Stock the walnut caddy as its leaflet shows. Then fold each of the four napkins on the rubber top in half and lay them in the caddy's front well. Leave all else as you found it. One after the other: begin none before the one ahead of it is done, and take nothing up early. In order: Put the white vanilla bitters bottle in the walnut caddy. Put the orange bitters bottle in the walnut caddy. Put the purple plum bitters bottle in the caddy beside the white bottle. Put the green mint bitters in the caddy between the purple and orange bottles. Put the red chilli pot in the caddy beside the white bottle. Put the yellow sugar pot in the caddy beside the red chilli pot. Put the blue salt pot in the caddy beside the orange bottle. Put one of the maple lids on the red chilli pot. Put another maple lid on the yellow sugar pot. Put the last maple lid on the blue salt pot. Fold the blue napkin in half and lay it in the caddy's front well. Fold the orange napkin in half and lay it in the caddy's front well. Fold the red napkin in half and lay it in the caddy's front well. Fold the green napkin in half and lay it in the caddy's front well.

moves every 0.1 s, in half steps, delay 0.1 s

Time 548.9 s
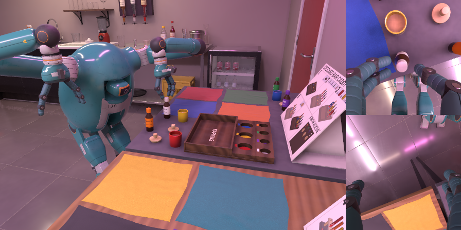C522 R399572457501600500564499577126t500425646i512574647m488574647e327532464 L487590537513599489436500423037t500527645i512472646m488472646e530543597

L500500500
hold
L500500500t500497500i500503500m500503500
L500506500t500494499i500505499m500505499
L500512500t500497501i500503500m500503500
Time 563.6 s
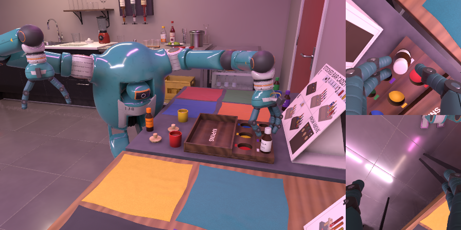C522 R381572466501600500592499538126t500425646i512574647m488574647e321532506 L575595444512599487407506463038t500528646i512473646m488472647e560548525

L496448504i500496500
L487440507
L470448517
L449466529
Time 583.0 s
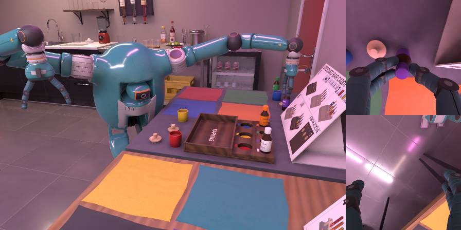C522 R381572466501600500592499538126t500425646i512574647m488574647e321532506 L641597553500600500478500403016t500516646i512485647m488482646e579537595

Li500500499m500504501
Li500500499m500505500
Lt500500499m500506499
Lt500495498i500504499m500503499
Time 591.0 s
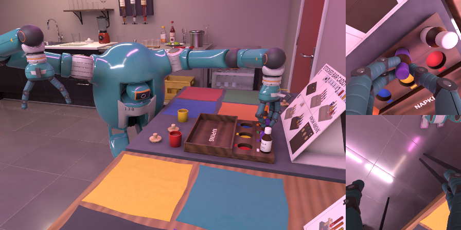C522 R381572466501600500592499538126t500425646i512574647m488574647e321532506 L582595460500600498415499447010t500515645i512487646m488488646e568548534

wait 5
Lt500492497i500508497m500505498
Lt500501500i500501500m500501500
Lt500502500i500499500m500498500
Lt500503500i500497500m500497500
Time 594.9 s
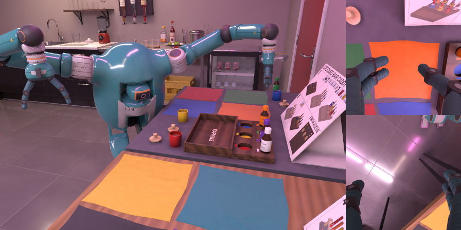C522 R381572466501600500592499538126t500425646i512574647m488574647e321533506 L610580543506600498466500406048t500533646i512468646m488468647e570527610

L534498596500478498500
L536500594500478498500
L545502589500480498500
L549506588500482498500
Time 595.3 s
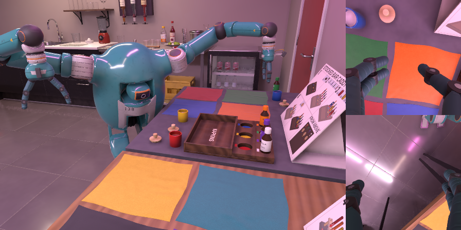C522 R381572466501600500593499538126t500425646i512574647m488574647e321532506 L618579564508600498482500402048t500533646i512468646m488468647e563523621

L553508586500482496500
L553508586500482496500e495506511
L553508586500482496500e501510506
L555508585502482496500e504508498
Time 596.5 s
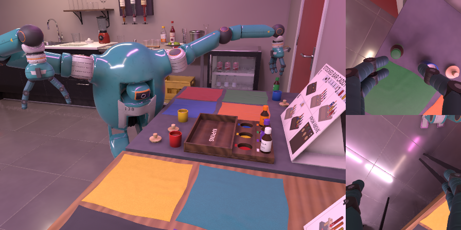C522 R381572466501600500592499538126t500425646i512574647m488574647e321532506 L653584618514599503522500402048t500533646i512468646m488468647e570531615

L505514509
hold
hold
hold
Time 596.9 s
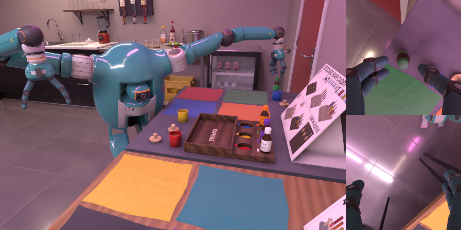C522 R381572466501600500593499538126t500425646i512574647m488574647e321532506 L655587621515599503524500403048t500533646i512468646m488468647e571533613

hold
hold
L500502500
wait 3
L500506500t500495500i500505500m500505500
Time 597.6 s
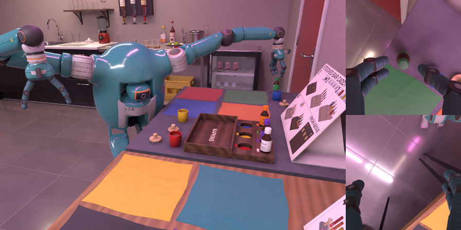C522 R381572466501600500592499538126t500425646i512574647m488574647e321532506 L655587621515599504524500403048t500533646i512468646m488468647e571533613

L500512500
L500520500t500499500i500500501m500501500
L498526500t500495499i500504500m500504500
L498530498t500499500i500501500m500501500
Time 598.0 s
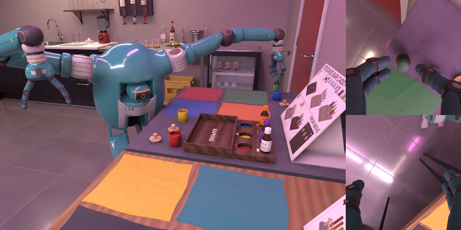C522 R381572466501600500592499538126t500425646i512574647m488574647e321532506 L655591621515599504524500403041t500529646i512471647m488472647e571533614

L500528500i500502500
L500524498
L500516500
L500508500
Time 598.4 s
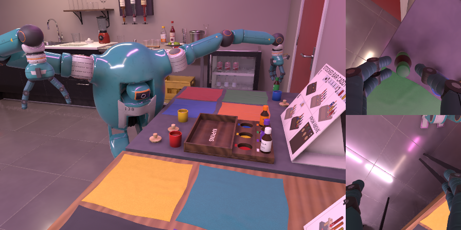C522 R381572466501600500592499538126t500425646i512574647m488574647e321532506 L655596621515599504524500403038t500528646i512473647m488473647e571534615

hold
L500500500
hold
Lt500496500i500505500m500504500
Lt500495500m500505500
Lt500495500i500505500m500505500
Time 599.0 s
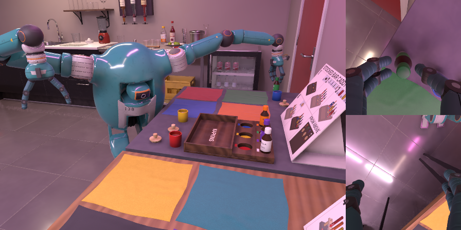C522 R381572466501600500593499538126t500425646i512574647m488574647e321532506 L655597621515599504524500403037t500527646i512473647m488474647e571534615

Lt500495500i500506500m500505500
Lt500495500i500505500m500505500
Lt500495500i500506500m500505500
Lt500495500i500506500m500505500
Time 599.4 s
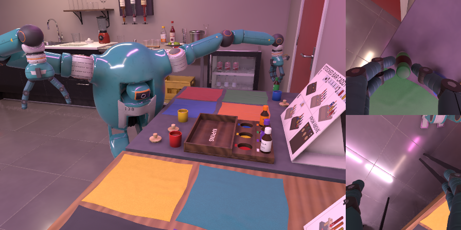C522 R381572466501600500592499538126t500425646i512574647m488574647e321532506 L655597621515599504524500403026t500522646i512479647m488479647e571534615

Lt500495500i500506500m500505500
Lt500495500i500506500m500505500
Lt500499500i500506500m500505500
Lt500498499i500502499m500501499
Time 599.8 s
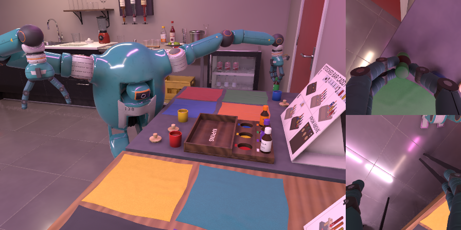C522 R381572466501600500592499538126t500425646i512574647m488574647e321532506 L655597621515599504524500403014t500516646i512486647m488485647e571534615

Lt500492497i500505497m500504498
Lt500485494i500509496m500508497
Lt500482492i500513494m500512495
Li500513495
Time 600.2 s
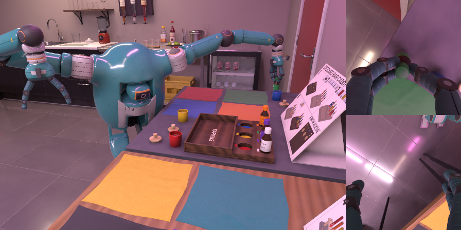C522 R381572466501600500592499538126t500425646i512574647m488574647e321532506 L655597621515599504524500403012t500515645i512487647m488486646e571534615

hold
Li500514495m500513495
Lt500486494
hold
hold
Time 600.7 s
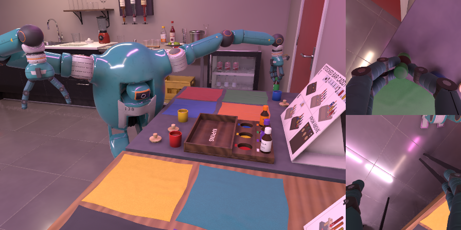C522 R381572466501600500592499538126t500425646i512574647m488574647e321532506 L655597621515599504524500403010t500514645i512487647m488486646e571534615

L494484497
L488466497
L477446493
L466438484e466472538
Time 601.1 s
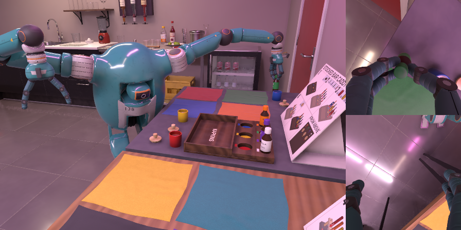C522 R381572466501600500593499538126t500425646i512574647m488574647e321532506 L654593621515599504524500403010t500514645i512487647m488486646e570532616

L453446467500504500500
L441466449500510500500
L432480438500514500500
L429488434500514500500
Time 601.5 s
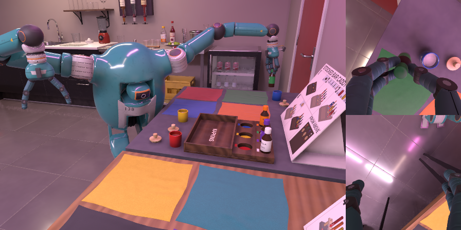C522 R381572466501600500593499538126t500425646i512574647m488574647e321532506 L642582613516599504519501402010t500514645i512487647m488486646e561525626

L429492432498514502500e459482530
L429494430498514502500e465488524
L433494428498514502500e474488515
L436494427500514502500e481488508
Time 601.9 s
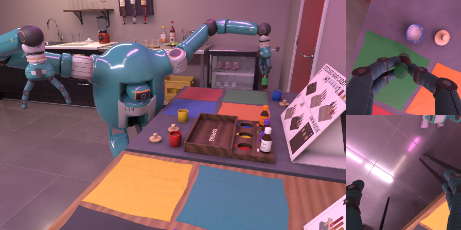C522 R381572466501600500592499538126t500425646i512574647m488574647e321532506 L626581598516599502509500400010t500514645i512487647m488486646e551520632

L440496423500516502500e492492503
L444500419500518502500e500496496
L451500414498518502500e509498489
L455502411498518502500e518500484
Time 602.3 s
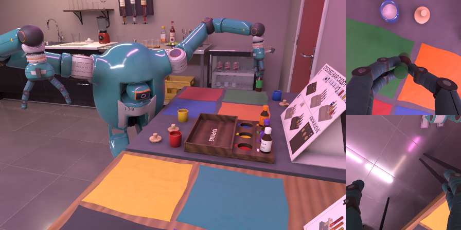C522 R381572466501600500592499538126t500425646i512574647m488574647e321532506 L613580581516599500496501400010t500514645i512487647m488486646e549518633

L457500411500520500500e526502479
L457500411500520500500e531506475
L457502411498520502500
L457502411498518502500
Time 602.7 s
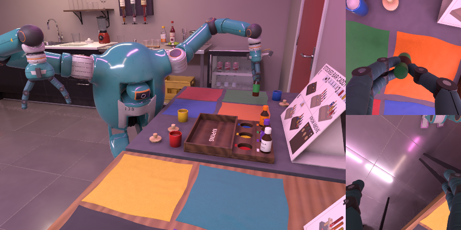C522 R381572466501600500593499538126t500425646i512574647m488574647e321532506 L603580562516599497482500402010t500514645i512487647m488486646e554518628

L457500411500518500500
L457500411500520500500
L457502411500520500500
L457502411500520500500
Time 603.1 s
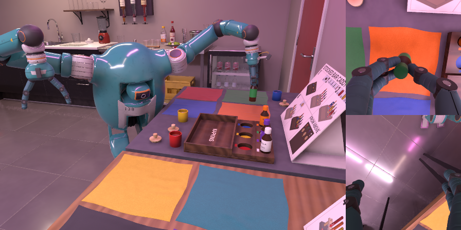C522 R381572466501600500592499538126t500425646i512574647m488574647e321532506 L594580543515599495468500405010t500514645i512487647m488486646e562520619

L457502413500518502500
L457500413498518502500
L457500411498520500500
L457502411500520500500
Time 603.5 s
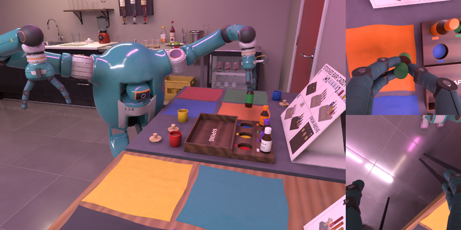C522 R381572466501600500592499538126t500425646i512574647m488574647e321532506 L584581524514599493455500411010t500514645i512487647m488486646e573527605

L457502411500518500500
L459502411500518500500e525542402
L471502412500520500500e516538407
L485504414498518500500e508534410
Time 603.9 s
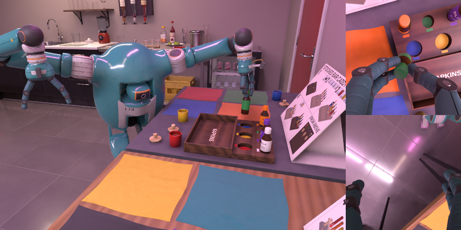C522 R381572466501600500592499538126t500425646i512574647m488574647e321532506 L575581505513599491443500418010t500514645i512487647m488486646e580537585

L511510421498516500500e502528426
L530512429500514500500
L534510445500510500500
L526506463498508500500
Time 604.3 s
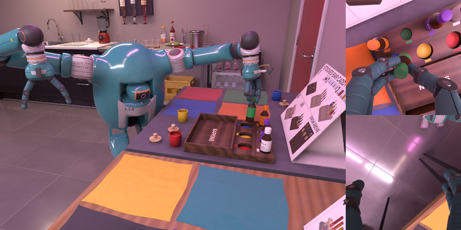C522 R381572466501600500592499538126t500425646i512574647m488574647e321532506 L577583488511599490434500425010t500514645i512487647m488486646e580544567

L514502481
hold
hold
hold
L507502495500500498500
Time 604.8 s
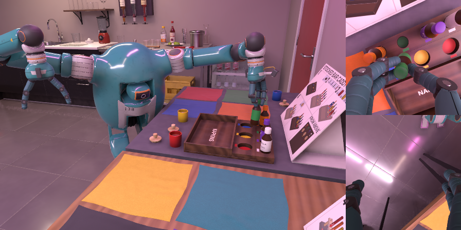C522 R381572466501600500592499538126t500425646i512574647m488574647e321532506 L580584484511599489432500427010t500514645i512487647m488486646e580545563

L513506489502500496500
L518512482505500494500
L525516477505500492500i500514493
L525520475503500490500
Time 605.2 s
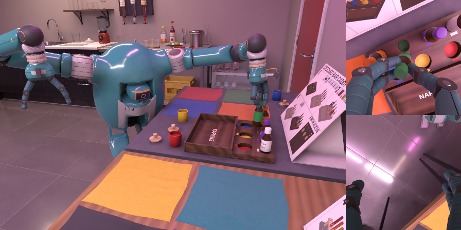C522 R381572466501600500593499538126t500425646i512574647m488574647e321532506 L582585482514599491432502427010t500514645i512487647m488486646e579546560

L520522480503500492500
L511522489
L504518496
L500510500
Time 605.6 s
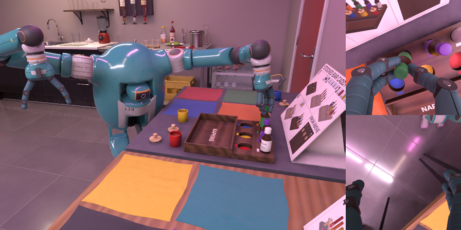C522 R381572466501600500593499538126t500425646i512574647m488574647e321532506 L587590478518598493432507427010t500514645i512487646m488487646e578549556

hold
hold
hold
L500502500
L500506500
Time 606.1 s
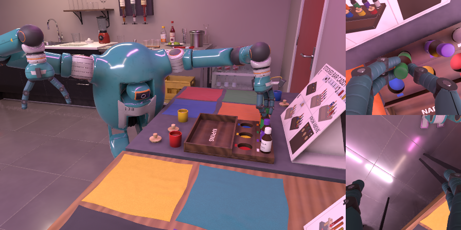C522 R381572466501600500592499538126t500425646i512574647m488574647e321532506 L587591478518598493432507427010t500514645i512487646m488487646e578549556

L500508500
L500510500
L500510500
L500510500
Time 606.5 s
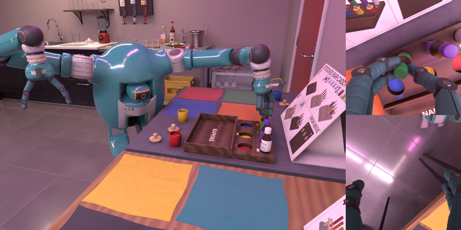C522 R381572466501600500592499538126t500425646i512574647m488574647e321532506 L587594478518598493432507427010t500514645i512487646m488487646e578550556

L500508500
L500508500
L500510500
L500510500
